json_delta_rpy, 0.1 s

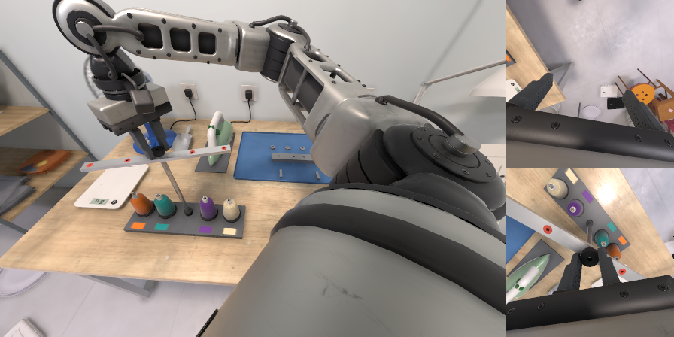R 440 -156 287, 0 0 -100, -11 99 0, 27. L 400 367 396, 0 0 -100, 0 100 0, 110. Base. Head -51 45. Camera 91 -63 520, 44 -55 -71, -78 -63 0

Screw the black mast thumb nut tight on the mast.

{"right": {"position": {"x": 0.6, "y": 0.1, "z": 0.0}, "rotation": {"roll": 0.1, "pitch": 0.0, "yaw": -10.9}, "grip": 0.00}}
